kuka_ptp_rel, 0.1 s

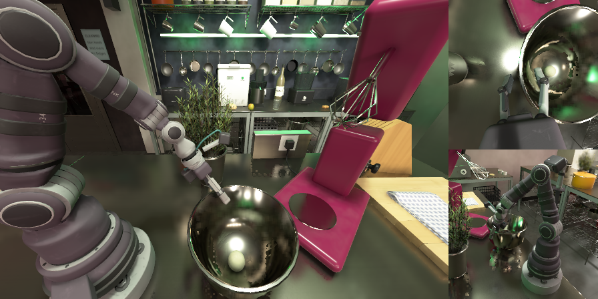R joints 24 14 27 133 28 13 2, 249 -83 125, 32 -34 -88, -25 -93 27, 42. Camera 65 -278 411, 62 60 -51, 69 -72 0

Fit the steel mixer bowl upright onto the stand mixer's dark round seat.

PTP_REL {A1 -0.01, A2 0.03, A3 -0.01, A4 0.01, A5 0.03, A6 -0.05, A7 0.01}
